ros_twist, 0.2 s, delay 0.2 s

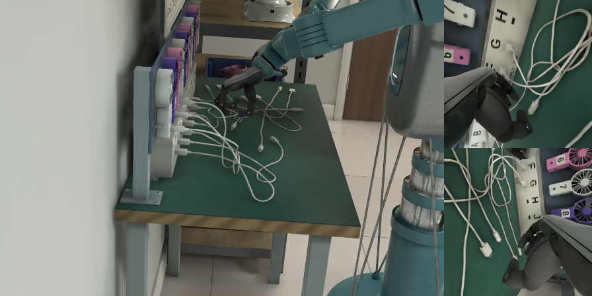R 491 -289 76, 30 -42 -86, 81 59 0, 15, tips 17 26 106, 18 68 107, 7 43 74. L 524 -11 33, 0 48 -88, -100 2 1, 11, tips 17 -28 106, 18 -65 108, 6 -44 74. Base. Camera 309 1539 605, 14 -91 -39, -98 -18 6

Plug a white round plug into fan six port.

right_twist: {linear: {x: 0.000, y: 0.000, z: 0.000}, angular: {x: 0.00, y: 0.00, z: 0.00}}
right_gripper: {position: 0.015}
right_thumb: {thumb_x: 0.000, thumb_y: 0.000, thumb_z: 0.000}
right_index: {index_x: 0.000, index_y: 0.000, index_z: 0.000}
right_middle: {middle_x: 0.000, middle_y: 0.000, middle_z: 0.000}
left_twist: {linear: {x: -0.005, y: 0.000, z: -0.062}, angular: {x: -0.03, y: 0.00, z: 0.22}}
left_gripper: {position: 0.011}
left_thumb: {thumb_x: 0.000, thumb_y: 0.000, thumb_z: 0.000}
left_index: {index_x: 0.000, index_y: 0.000, index_z: 0.000}
left_middle: {middle_x: 0.000, middle_y: 0.000, middle_z: 0.000}
cmd_vel: {linear: {x: 0.000, y: 0.000}, angular: {z: 0.00}}
